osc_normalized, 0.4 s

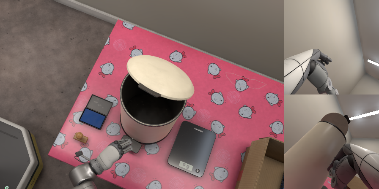R 312 -764 169, 71 -46 -54, 45 -29 84, 0, tips 22 47 87, 19 49 134, 6 48 80, -11 43 71. L 614 22 768, 4 -98 17, -95 -9 -30, 104, tips 9 10 133, 25 -112 135, 7 -113 135, -11 -113 131. Camera 68 -841 1451, 33 8 -94, 38 -92 6

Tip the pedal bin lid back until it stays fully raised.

[0.028, -0.005, 0.471, -0.197, -0.364, 0.204, 1.00, 0.000, 0.000, 0.000, 0.000, 0.000, 0.000, 0.000, 0.000, 0.000, 0.000, 0.000, 0.000, 0.000, 0.002, 0.000, 0.000, 0.000, 0.000, -1.00, 0.000, 0.000, 0.000, 0.000, 0.000, 0.000, 0.000, 0.000, 0.000, 0.000, 0.000, 0.000]
